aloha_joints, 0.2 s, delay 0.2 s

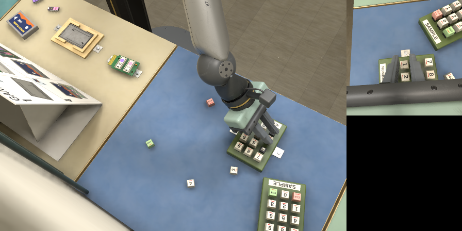R joints 35 48 -4 91 -102 -26 -104, 635 -354 72, 65 -2 -76, -3 -100 0, 19. Torso joints 511. Base. Camera 673 -671 822, -31 29 -90, 83 54 -11
[0.611, 0.833, -0.071, 1.594, -1.788, -0.446, -1.809, 0.17, 0.511, 0.000, 0.000, 0.000]

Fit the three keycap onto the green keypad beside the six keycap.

[0.594, 0.796, -0.051, 1.658, -1.541, -0.198, -1.777, 0.17, 0.511, 0.000, 0.000, 0.000]
